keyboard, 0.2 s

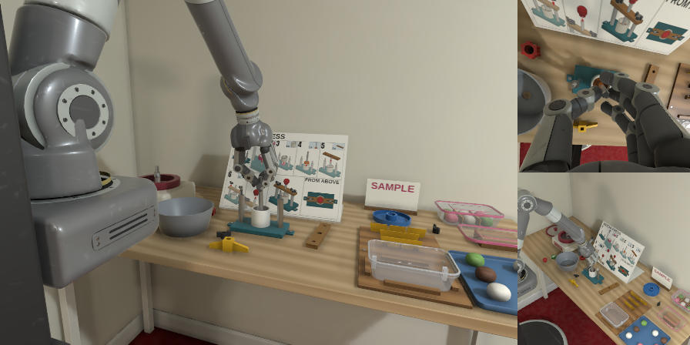R 4 200 839, 17 95 27, 97 -12 -21, 8, tips 0 -15 176, 30 2 176, 0 17 179, -30 6 177. Base. Camera 355, 0 21 98, 100 -1 0

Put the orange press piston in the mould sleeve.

> x8 thumb 0 -1 0 middle 0 1 0
